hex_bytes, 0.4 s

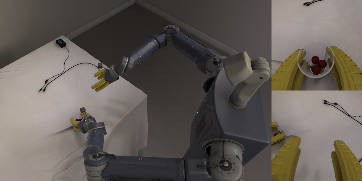R -123 1097 928, -70 71 4, 5 0 100, 71. L -217 1240 762, -56 56 61, 74 0 67, 46. Camera 1288, 8 77 63, 99 -10 0

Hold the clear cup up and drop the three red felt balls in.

8008018008008008005C981583282480A7FF7F79C0
